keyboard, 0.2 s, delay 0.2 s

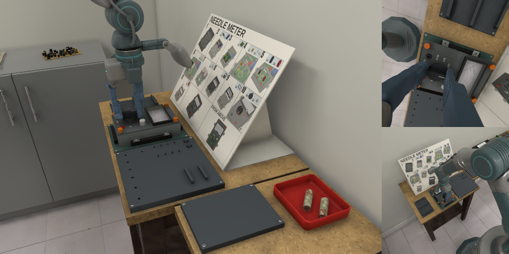R -156 379 738, 0 100 1, 93 0 35, 37. Base. Camera 431, -1 50 86, 100 3 0

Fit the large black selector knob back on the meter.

> f3 x8
